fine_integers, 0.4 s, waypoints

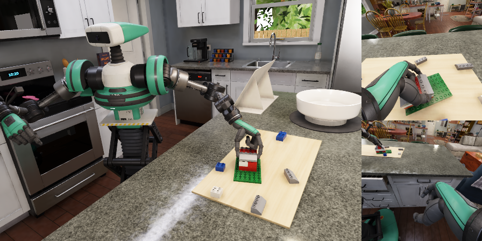R 422 -220 1077, -34 36 -87, 74 67 -1, 31, tips 15 15 124, 15 79 125, 7 44 74, -10 40 66, -21 39 60. L 387 597 993, 49 -9 -86, -15 -99 1, 38, tips 17 -10 125, 16 -82 125, 6 -45 62, -10 -43 56, -22 -41 51. Base. Camera 1230 483 1468, -92 -14 -36, -13 99 -7
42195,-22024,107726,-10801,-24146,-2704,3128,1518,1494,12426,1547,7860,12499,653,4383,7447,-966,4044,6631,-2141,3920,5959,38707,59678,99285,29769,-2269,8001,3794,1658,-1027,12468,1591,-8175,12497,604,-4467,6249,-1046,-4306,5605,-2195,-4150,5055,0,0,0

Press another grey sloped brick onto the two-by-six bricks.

42180,-22021,107765,-10801,-24144,-2697,3151,1556,1542,12427,1543,7866,12497,653,4383,7403,-973,4130,6584,-2108,3848,5958,38854,59679,97884,29759,-2253,7957,2328,1859,-5425,11168,2089,-3441,10807,605,-4476,6251,-976,-4246,5588,-2123,-4071,5106,-3,7,6
